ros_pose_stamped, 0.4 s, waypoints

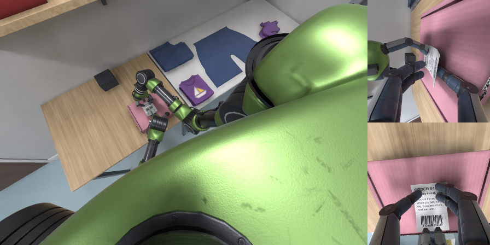R 536 -33 877, 1 0 -100, -1 -100 0, 25, tips 0 -22 145, 12 20 147, -12 21 146. L 456 -33 894, 89 0 -46, -46 0 -89, 20, tips 0 22 145, 12 -16 146, -12 -16 146. Base. Camera 74 -30 1630, 26 -18 -95, -56 -83 0
right_pose: {position: {x: 0.5356, y: -0.0335, z: 0.8767}, orientation: {x: 1.000, y: -0.004, z: 0.004, w: 0.002}}
right_gripper: {position: 0.0252}
right_thumb: {thumb_x: 0.0000, thumb_y: -0.0218, thumb_z: 0.1453}
right_index: {index_x: 0.0115, index_y: 0.0203, index_z: 0.1465}
right_middle: {middle_x: -0.0115, middle_y: 0.0208, middle_z: 0.1463}
left_pose: {position: {x: 0.4559, y: -0.0330, z: 0.8940}, orientation: {x: -0.603, y: 0.607, z: -0.367, w: 0.365}}
left_gripper: {position: 0.0203}
left_thumb: {thumb_x: 0.0000, thumb_y: 0.0217, thumb_z: 0.1451}
left_index: {index_x: 0.0115, index_y: -0.0158, index_z: 0.1464}
left_middle: {middle_x: -0.0115, middle_y: -0.0157, middle_z: 0.1461}
base: {forward: 0.0000, left: 0.0000, turn_left: 0.000}

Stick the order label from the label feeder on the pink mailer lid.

right_pose: {position: {x: 0.5355, y: -0.0334, z: 0.8724}, orientation: {x: 1.000, y: -0.004, z: 0.001, w: 0.004}}
right_gripper: {position: 0.0308}
right_thumb: {thumb_x: 0.0000, thumb_y: -0.0262, thumb_z: 0.1465}
right_index: {index_x: 0.0115, index_y: 0.0223, index_z: 0.1470}
right_middle: {middle_x: -0.0115, middle_y: 0.0211, middle_z: 0.1464}
left_pose: {position: {x: 0.4556, y: -0.0333, z: 0.8953}, orientation: {x: -0.603, y: 0.607, z: -0.367, w: 0.365}}
left_gripper: {position: 0.0174}
left_thumb: {thumb_x: 0.0000, thumb_y: 0.0185, thumb_z: 0.1451}
left_index: {index_x: 0.0115, index_y: -0.0162, index_z: 0.1464}
left_middle: {middle_x: -0.0115, middle_y: -0.0161, middle_z: 0.1460}
base: {forward: 0.0000, left: 0.0001, turn_left: 0.000}
